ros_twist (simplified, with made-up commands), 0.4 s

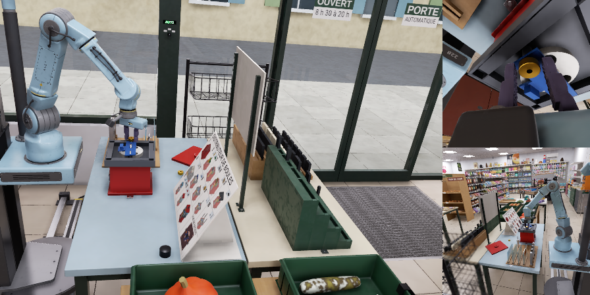R 403 -122 985, 0 0 -100, 85 -53 0, 30. Base. Camera 433 -1578 1625, 22 88 -42, 98 -20 9

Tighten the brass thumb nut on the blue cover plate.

twist: {linear: {x: -0.002, y: -0.024, z: 0.000}, angular: {x: -0.01, y: 0.00, z: 1.61}}
gripper: {position: 0.030}
cmd_vel: {linear: {x: 0.000, y: 0.000}, angular: {z: 0.000}}
